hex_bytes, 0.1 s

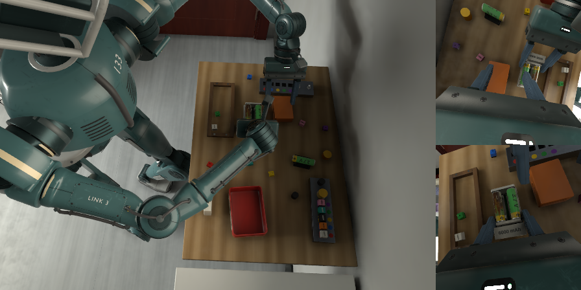R 122 822 479, 2 76 64, 100 0 -4, 57. L 196 758 520, 0 86 -50, -100 0 1, 63. Base. Camera 841, 1 90 44, 100 -2 0

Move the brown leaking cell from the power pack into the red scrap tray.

80080080080080080090B7E28F78447F3802819BE8800800800
